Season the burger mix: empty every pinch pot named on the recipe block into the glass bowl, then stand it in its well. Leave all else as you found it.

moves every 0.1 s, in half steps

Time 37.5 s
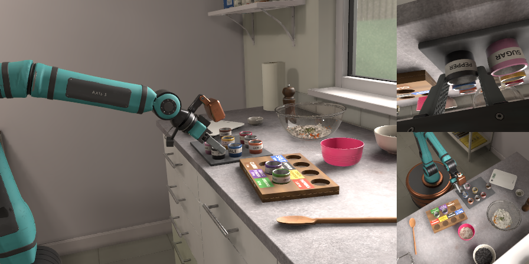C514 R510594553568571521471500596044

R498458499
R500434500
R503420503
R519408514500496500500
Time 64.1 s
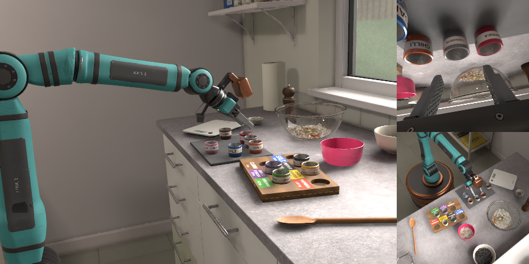C514 R533582579567571523467501594060

R436512639502468501500
R438516634502468501500
R442516623500470500500
R448516608502474501500
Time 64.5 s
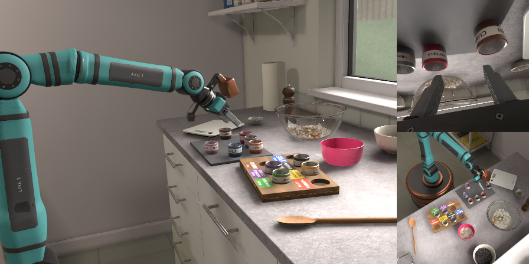C514 R524584600562571534451500587060

R465512575
R480506541502490501500
hold
hold
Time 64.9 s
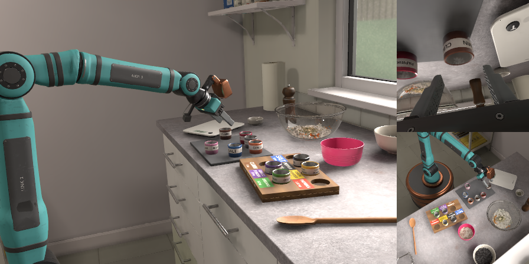C514 R519586610559571539445500584060

R498498499
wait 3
R499498497
hold
hold
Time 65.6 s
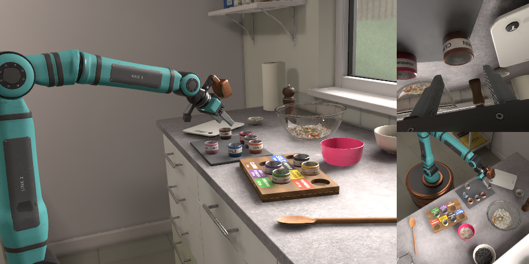C514 R519586610559571539445500583060

hold
R498514499
R498528499
R498542499
